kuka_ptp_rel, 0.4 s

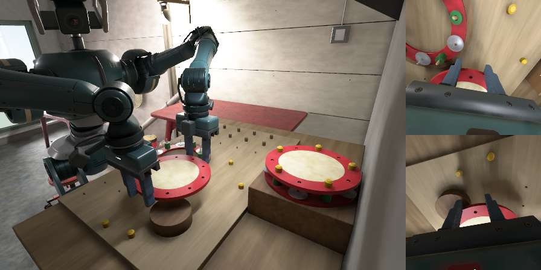R joints 109 32 -114 88 -71 75 -42, 509 -148 77, 0 6 -100, -100 -4 0, 46. L joints 112 16 -118 84 -64 68 -29, 500 47 76, 1 -7 -100, 100 4 0, 46. Torso joints 269. Base. Camera 869 -348 376, -60 69 -40, 77 64 -5

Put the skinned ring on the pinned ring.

R: PTP_REL {A1 1.16, A2 -3.02, A3 0.80, A4 7.89, A5 -1.00, A6 -2.23, A7 10.60}
R: GRIP(45.8)
L: PTP_REL {A1 4.55, A2 9.44, A3 -3.16, A4 14.54, A5 -2.44, A6 -3.05, A7 3.54}
L: GRIP(45.7)
